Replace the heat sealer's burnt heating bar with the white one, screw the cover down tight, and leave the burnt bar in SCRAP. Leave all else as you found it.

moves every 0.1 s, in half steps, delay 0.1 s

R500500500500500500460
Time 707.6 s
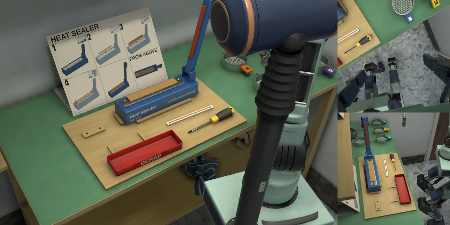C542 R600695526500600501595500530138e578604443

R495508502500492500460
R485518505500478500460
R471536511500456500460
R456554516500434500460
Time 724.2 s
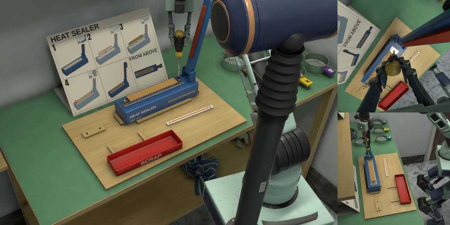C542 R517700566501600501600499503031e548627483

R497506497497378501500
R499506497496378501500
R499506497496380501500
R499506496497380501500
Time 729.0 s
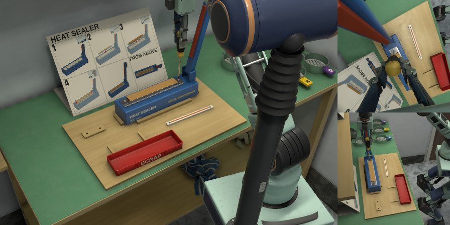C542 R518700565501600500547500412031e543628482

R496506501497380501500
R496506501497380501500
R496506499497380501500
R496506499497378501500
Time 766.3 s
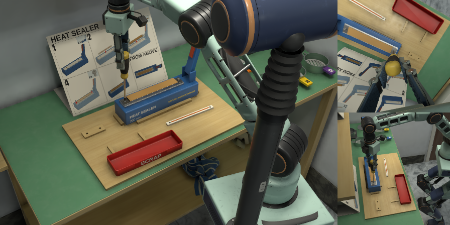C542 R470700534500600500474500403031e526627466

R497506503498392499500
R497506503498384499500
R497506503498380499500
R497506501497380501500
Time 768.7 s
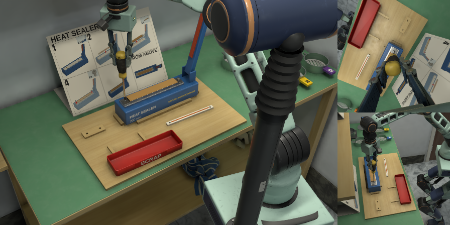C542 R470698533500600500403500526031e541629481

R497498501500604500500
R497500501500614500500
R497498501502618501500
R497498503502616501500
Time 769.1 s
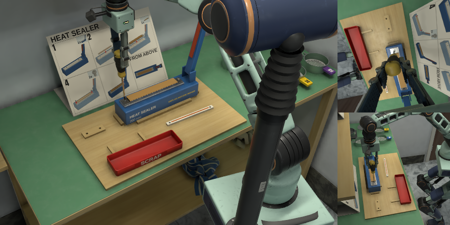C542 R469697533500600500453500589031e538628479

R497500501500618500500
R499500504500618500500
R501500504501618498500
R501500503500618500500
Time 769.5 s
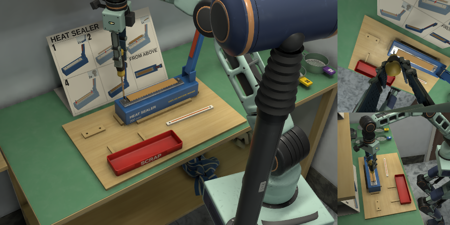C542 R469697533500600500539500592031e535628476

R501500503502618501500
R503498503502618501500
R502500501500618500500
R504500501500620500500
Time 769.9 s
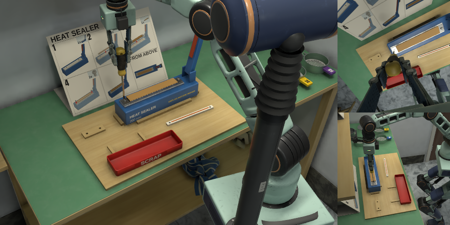C542 R469697534499600500596500526031e532627473

R504500501501618498500
R503500499500618500500
R503500499502618501500
R504498499503618499500
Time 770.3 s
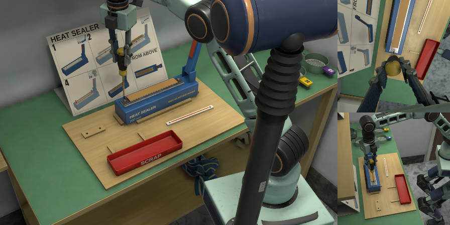C542 R470697534500600500581500441031e530627470

R503498499501620498500
R503500499500618500500
R503500497502610501500
R501500496502596501500
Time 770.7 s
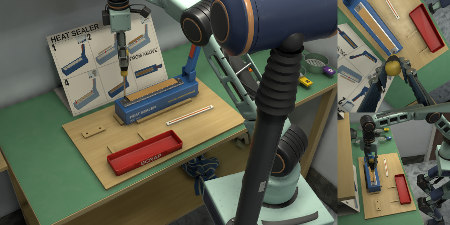C542 R470697534500600500516500401031e527627467

R501510498500558500500
R500522500
R500516500
R500506500
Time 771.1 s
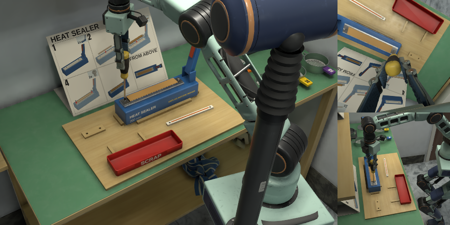C542 R470699533500600500470500405031e526627465

hold
hold
R499506502500458500500
R497506501500416500500
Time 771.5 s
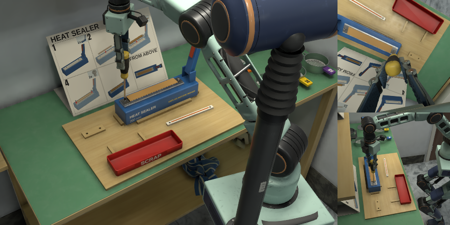C542 R470699534500600500474500403031e526627465

R497506503498394499500
R497506503498384499500
R497506503498380499500
R497506501497378501500
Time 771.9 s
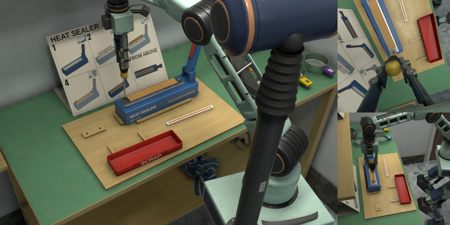C542 R470699534501600500551500414031e528628468

R497506501497380501500
R497506501497380501500
R496506499498378499500
R496506499497380501500
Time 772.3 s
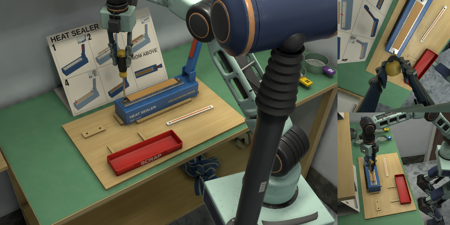C542 R469699534500600501599500487031e530628471

R496506499497380501500
R496506499497380501500
R497506497498380499500
R499506497497380501500
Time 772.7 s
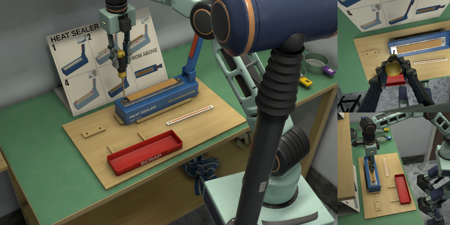C542 R469699534500600501572499569031e533628474

R499506496497380501500
R499506496496378501500
R499506496498378499500
R501506496498380499500
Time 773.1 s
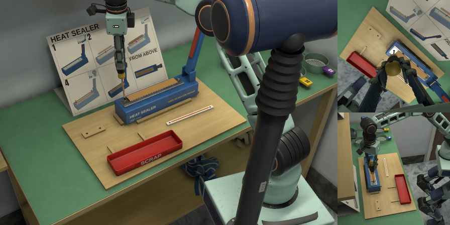C542 R469699533500600501491499600031e536628476

R503506499496380501500
R504506499496380501500
R503506499496388499500
R503504499498400499500
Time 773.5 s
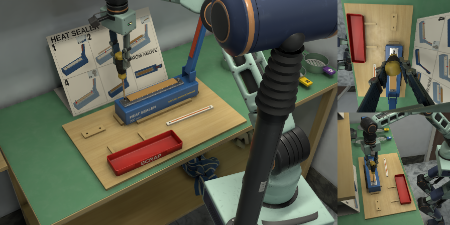C542 R469699533500600501417499557031e539628479

R502496501498440499500
R502486501497484501500
R500484500498536499500
R498492499500580500500
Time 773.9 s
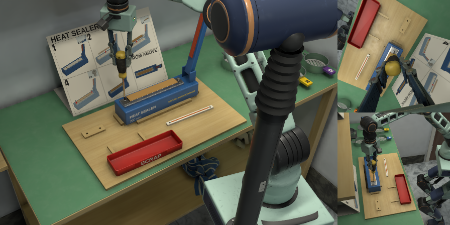C542 R470698533500600500403500525031e541629481

R496500501502604501500
R496498501502612501500
R497498501500616500500
R499498504500618500500
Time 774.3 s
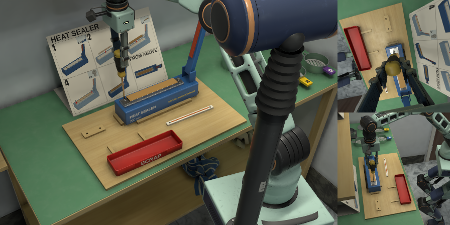C542 R469697533500600500444500583031e538628478

R499500504501618498500
R499500502501618498500
R499500502502618501500
R501498504502618501500
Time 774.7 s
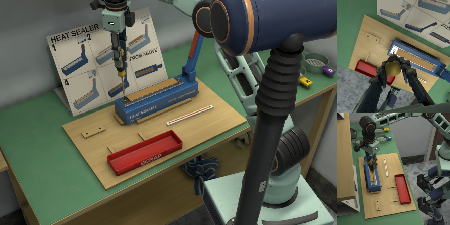C542 R469697533500600500539500592031e535628476

R501500503500620500500
R501502503500618500500
R503500503502618501500
R504498501502620501500e494498492
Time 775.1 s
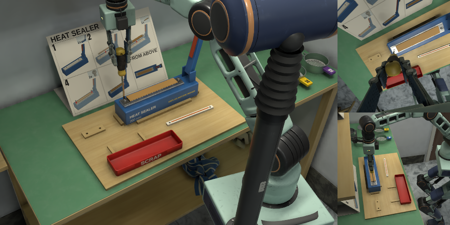C542 R469697534500600500593500538031e532628473

R504498501500618500500
R504500501500618500500
R503500499500618500500
R503500497503618499500
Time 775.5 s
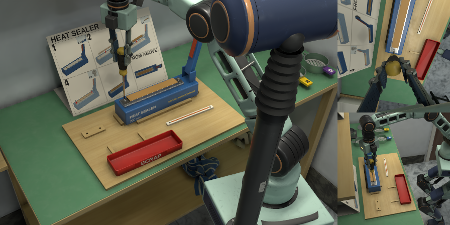C542 R470697534500600500581500441031e530628471

R503498497503618499500
R503498497502618501500
R503498499500610500500
R501502498500596500500
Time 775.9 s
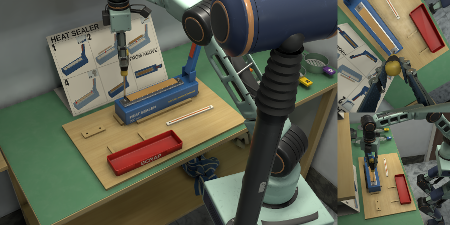C542 R470697534500600500516500401031e528627467

R499512497500558500500
R501520498500522500500
R502516501
hold
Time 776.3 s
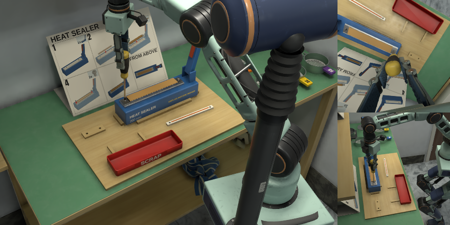C542 R470699533500600500470500405031e526627466

hold
R497506501500458500500
R497506501500414500500
R497506503498392499500
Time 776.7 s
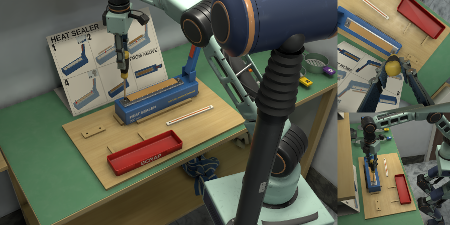C542 R470699533500600500491500400031e527627466

R499506504498384499500
R497506503497380501500
R497506503497378501500
R496506501498380499500
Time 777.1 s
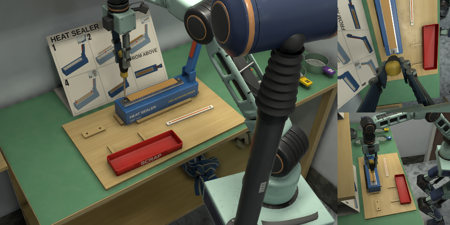C542 R470699534500600500569500428031e529627469

R496506501497378501500
R496506499497378501500
R496506499497380501500
R497506497497378501500
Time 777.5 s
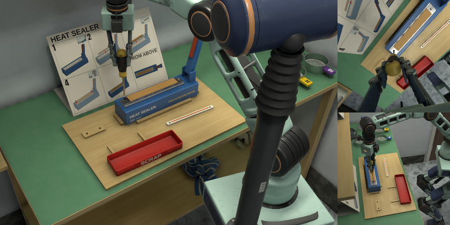C542 R469699534500600501600499509031e531628472

R496506499497380501500
R497506497497380501500
R497506497498378499500
R499506497498378499500
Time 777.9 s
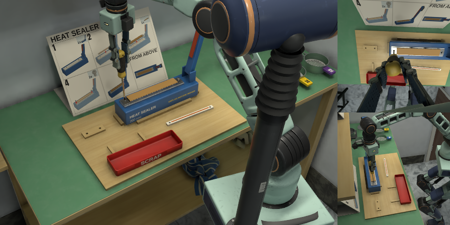C542 R469699533500600501555499584031e534628475

R501506498496382501500
R501506496496380501500
R501506496498380499500
R501506496498378499500
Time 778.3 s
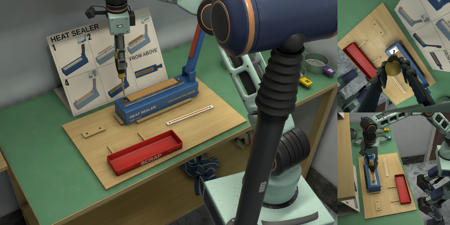C542 R469699533500600501470499595031e537628478

R503506499496380499500
R504506501496388501500
R504504499497400501500
R503496499498438499500
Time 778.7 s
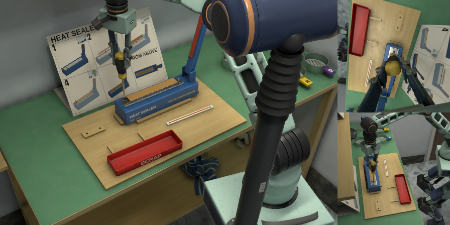C542 R470699533500600501408500540031e540629481

R500486500498484499500
R498486499498538499500
R497492501500580500500
R496498501502602501500
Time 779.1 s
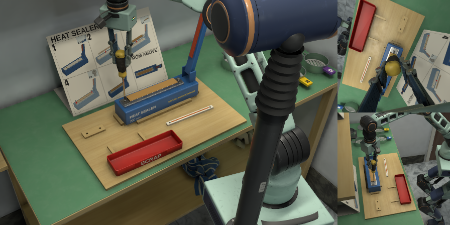C542 R469697532500600500410500544031e541629481

R497498501502614501500
R499498502500616500500
R497498503500616500500
R499500504500618500500
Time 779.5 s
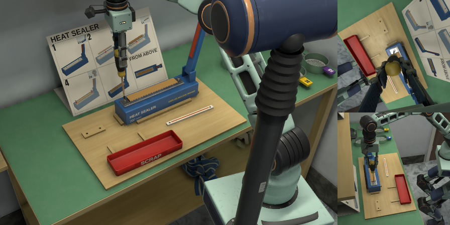C542 R469697533500600500474500597031e538628478

R499500502503618499500
R499500502503618499500
R499500504500620500500
R502500505500618500500
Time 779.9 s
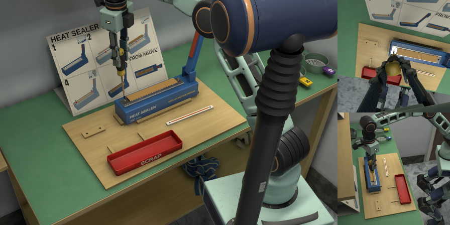C542 R469697533500600500550499587031e534628475

R503500503500618500500
R502500501502618501500
R504498501502618501500
R504498501502620501500
